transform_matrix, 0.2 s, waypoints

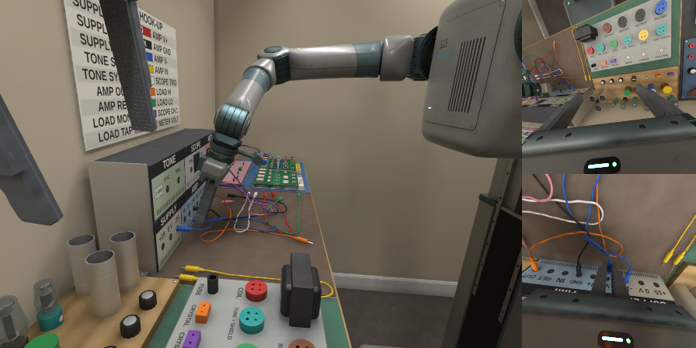R 658 -41 55, 31 0 -95, 1 100 0, 11. L 616 384 314, 3 -33 -94, 9 94 -33, 128. Base. Camera 463 610 367, 6 -96 -28, -100 -8 3
right matrix: -0.950 0.010 0.311 0.658 0.009 1.000 -0.003 -0.041 -0.311 0.000 -0.950 0.055; gripper: 0.011
left matrix: -0.996 0.086 0.026 0.616 0.073 0.941 -0.330 0.384 -0.053 -0.327 -0.944 0.314; gripper: 0.128
base: 0.000 0.000 0.000

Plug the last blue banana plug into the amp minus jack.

right matrix: -0.950 0.007 0.311 0.669 0.007 1.000 -0.001 -0.040 -0.311 0.001 -0.950 0.055; gripper: 0.000
left matrix: -0.996 0.086 0.026 0.616 0.073 0.941 -0.330 0.385 -0.053 -0.326 -0.944 0.314
